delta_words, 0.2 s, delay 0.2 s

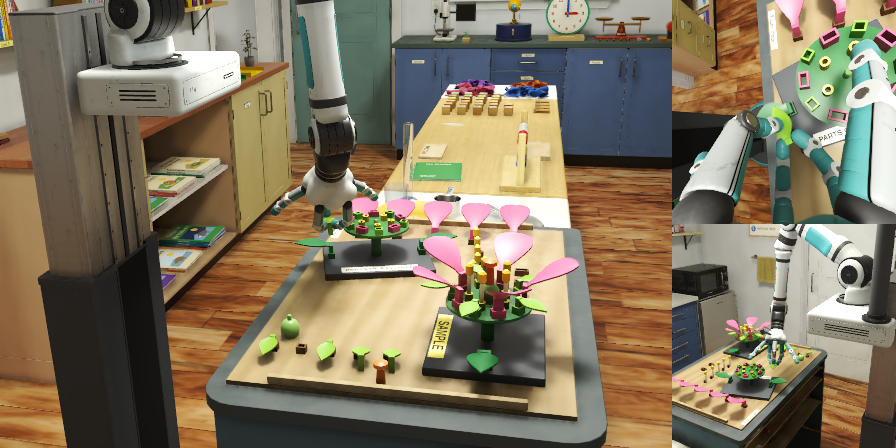R -31 509 1493, -6 82 57, 19 57 -80, 17, tips 0 -15 145, 102 -33 138, 12 13 146, -11 13 146, -102 -33 138. Base. Camera 634, -1 33 94, 100 3 0

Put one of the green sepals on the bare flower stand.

R right 7 up 15 away 10 tipaway 1 ccw 33 tipleft 1 close 3t500500500i500501500m497499499r503499499l499500499 B500500500
